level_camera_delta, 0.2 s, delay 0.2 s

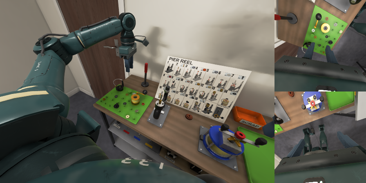R 296 165 52, 0 100 0, 80 0 -60, 110. L -43 241 491, 0 100 0, -34 0 -94, 37. Base. Head 37 40. Camera 482, 0 64 77, 100 0 0

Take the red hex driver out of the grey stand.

R500500500 L501500500 B498507480 E499500
